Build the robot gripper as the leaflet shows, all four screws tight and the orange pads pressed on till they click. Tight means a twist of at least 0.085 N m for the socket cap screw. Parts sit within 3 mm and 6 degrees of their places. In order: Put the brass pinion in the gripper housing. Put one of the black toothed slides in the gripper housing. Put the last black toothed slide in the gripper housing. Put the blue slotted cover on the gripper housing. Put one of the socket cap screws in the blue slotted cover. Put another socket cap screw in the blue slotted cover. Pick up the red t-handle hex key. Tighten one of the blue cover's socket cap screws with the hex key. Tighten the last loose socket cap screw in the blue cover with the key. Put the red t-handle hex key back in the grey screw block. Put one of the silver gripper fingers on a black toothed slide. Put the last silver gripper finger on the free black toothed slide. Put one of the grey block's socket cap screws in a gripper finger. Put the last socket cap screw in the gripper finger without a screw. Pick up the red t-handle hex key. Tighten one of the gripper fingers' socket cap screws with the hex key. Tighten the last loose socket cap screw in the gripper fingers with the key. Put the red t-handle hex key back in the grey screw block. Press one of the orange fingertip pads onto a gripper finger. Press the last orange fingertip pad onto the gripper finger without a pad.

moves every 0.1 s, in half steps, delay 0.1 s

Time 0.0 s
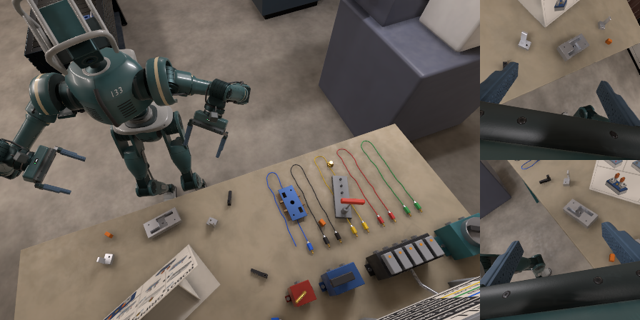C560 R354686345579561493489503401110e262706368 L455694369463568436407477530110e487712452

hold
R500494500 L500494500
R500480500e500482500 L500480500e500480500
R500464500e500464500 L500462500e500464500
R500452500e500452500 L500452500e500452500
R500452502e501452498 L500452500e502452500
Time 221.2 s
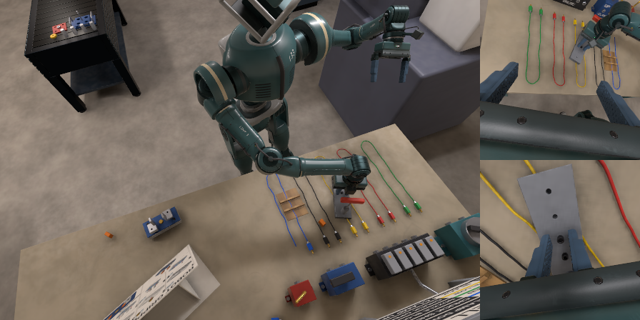C560 R588753351501600500600499491023e512690354 L624680426495568426404477485110e616699515

hold
hold
hold
hold
R500480500
R498460500
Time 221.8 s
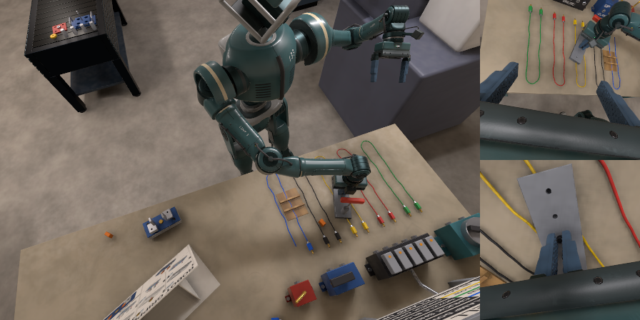C560 R588753351501600500600499491008e512690354 L624680426495568426404477485110e616699515

R483450498500502500500
R464454496
R432462492500504500500
R407470492e409506450
R390474490500504502500
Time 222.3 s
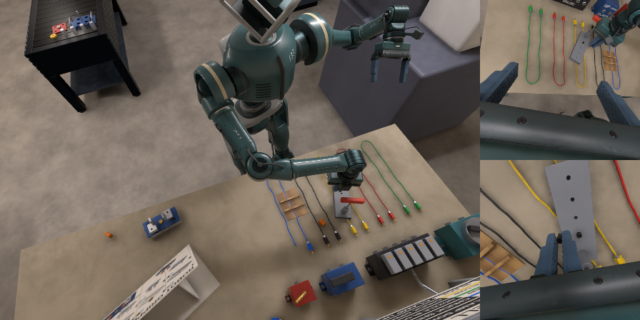C560 R578742350501600499599499489008e504687347 L624680426495567426404477485110e616699515

R386474489502506501500
R386476489502506501500
R386478489500506502500
R384482489500504502500
R384486489502504501500
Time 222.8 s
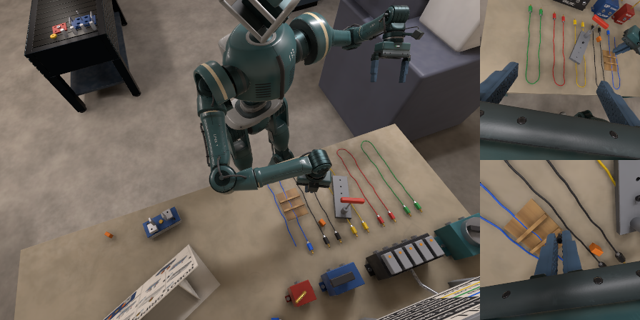C560 R548735347501600499599499485008e476687336 L624680426495567426404477485110e615699515

R384488489502506501500
R384492487500506502500
R384496487500504502500
R382498488500504502500
R382498490500506502500
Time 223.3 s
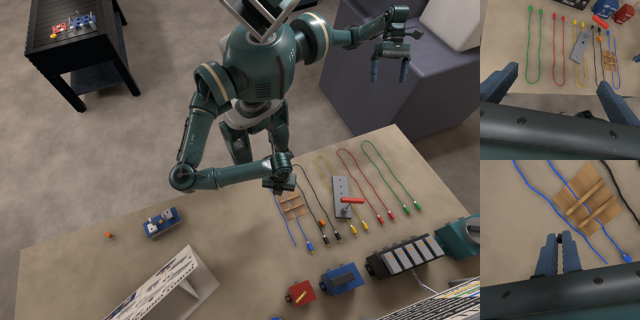C560 R518733343501600499598499481008e446683337 L624680426495567426404477485110e615699515

R384500489
R384500487502504500500
R384500487502506500500
R384500487500506500500
R384502489500504502500
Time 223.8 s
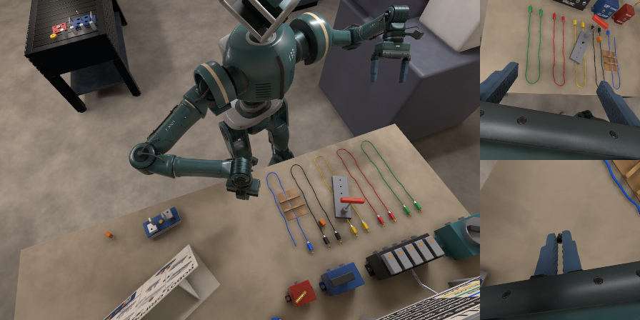C560 R491733340501600500597499477008e416674351 L624680426495567426404477485110e615699515

R384504489500504502500
R384506489500506500500
R384508487500506500500
R384508487500504502500
R386510487500504502500e471456573
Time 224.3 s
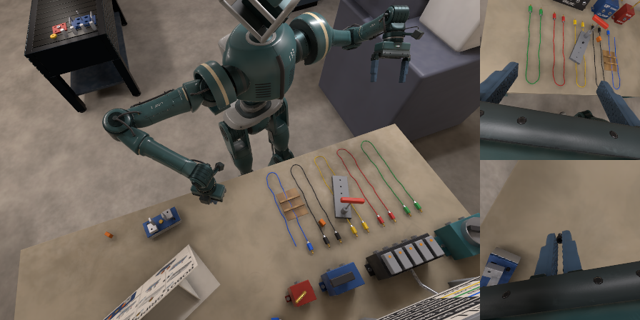C560 R461734337501600500596499472008e397658373 L624680426495567426404477485110e615699515

R384512489500506500500e478464569
R384514489500506500500e484472560
R386516489
R392516489500504502500
R397516490
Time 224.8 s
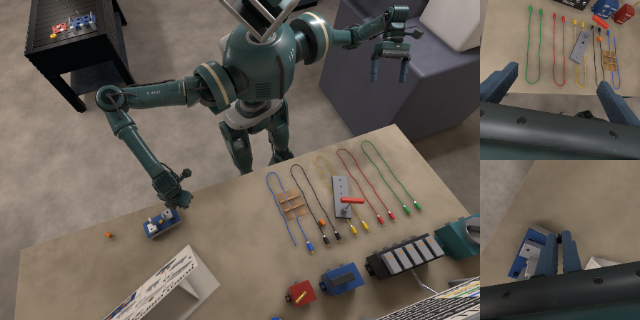C560 R431737334501600500595499469008e392648389 L624680426495567426404477485110e615699515

R420512493500504500500
R445508495
R472504497
hold
R500500500
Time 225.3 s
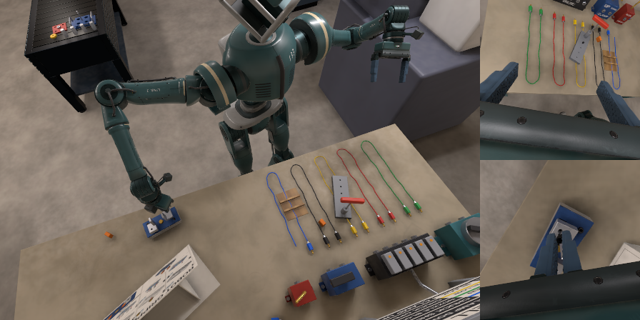C560 R413740332501600500594499466008e391646393 L624680426495568426404477485110e615699515

hold
R500500500
R500504500
R500508498
R500512498
R500512500
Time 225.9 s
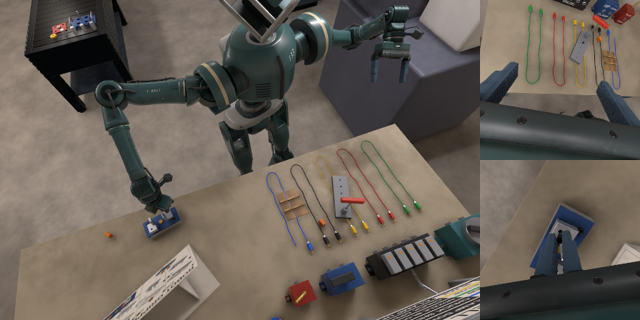C560 R413741332501600500594499466008e391646392 L624680426495568426404477485110e615699515

R500512500
R500510500
R500510500
R500510500
R500512500
